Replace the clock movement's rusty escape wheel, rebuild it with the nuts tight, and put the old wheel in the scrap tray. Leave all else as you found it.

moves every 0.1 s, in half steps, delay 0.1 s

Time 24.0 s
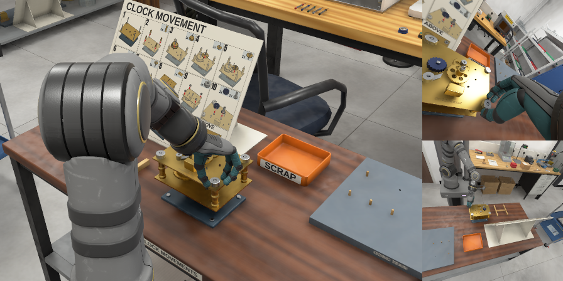C535 R505646430500600500597500525022t512522604i519557605m506557605e476561352

R498498501500634500500
R498498501500634500500
R500500500500616500500t500504500i501497500m500496500
R500500500500576500500t500505500i501496500m500495500
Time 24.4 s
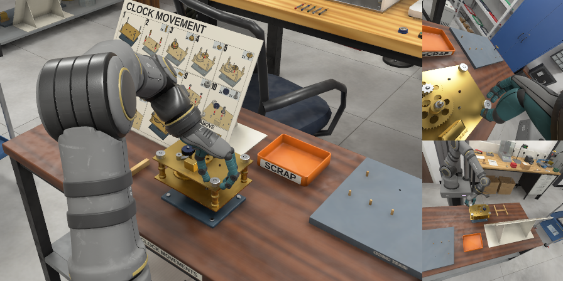C535 R505646430500600500586500449023t512522604i519557605m506557605e471568369

R500500500i500496500m500495500
Ri500496500m500495500
Rt500499500i500496500m500495500
Ri500496500m500495500
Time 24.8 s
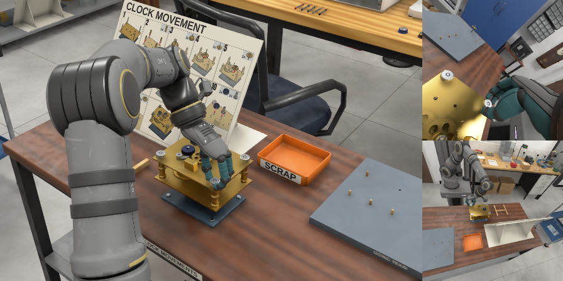C535 R504646430500600500564500423014t512525605i520553605m506552605e470572376

Rt501505499i499499500m499498499
Rt501511497i499498499m499497498
R502500499500498500500t502516495i499496498m499495497
R502500499500466500500i499495498
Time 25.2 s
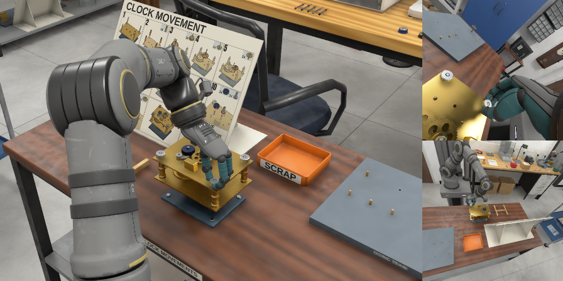C535 R504646430500600500564500423012t513526604i520552605m505550605e470572376

R504500499500422500500i499494498m500494497
R504498499500388500500t501513496
R504498499500372500500
R504498499500368500500
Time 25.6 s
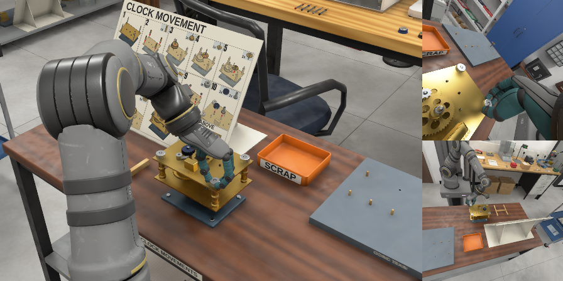C535 R504646430500600500591500458011t513527604i520551605m505549605e470568369

R502498499500366500500
R502500499500366500500
R502500499500366500500
R502500499500372500500
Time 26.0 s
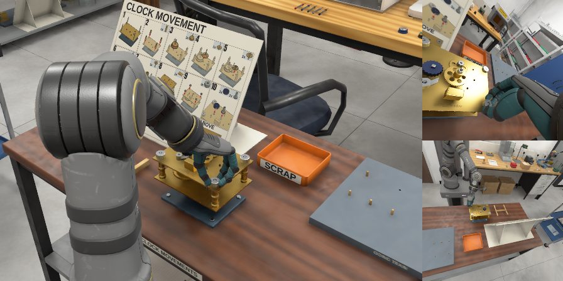C535 R504646430500600500594500535011t513527604i520551605m505549605e476561351

R502500499498378501500
R502500499500388500500e537500452
R502500499502398499500t499512496
R503498501502406499500e573508472
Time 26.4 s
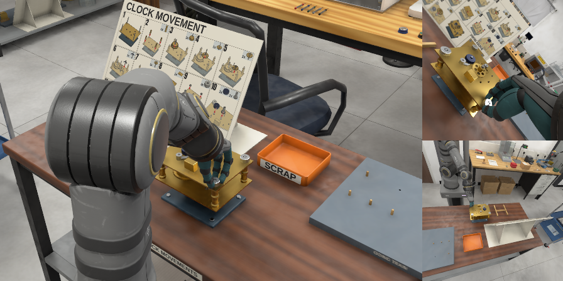C535 R504646430500600499548501588010t513528604i520551605m505550605e482559339

R503496501502404499500
R503498501500390500500
R503500501499376503500
R503504501498368501500
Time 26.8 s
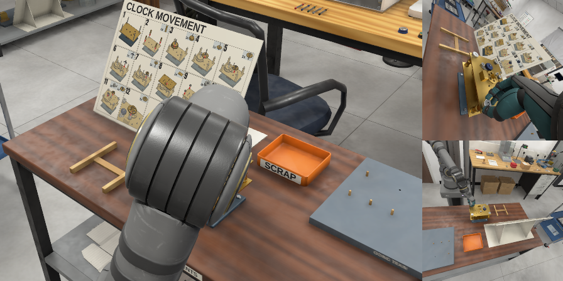C535 R504645430501600500491500600011t512528604i520551605m505550605e498563334

R500504500498366501500
R500504500500366500500
R502502499500366500500
R502502499500366500500
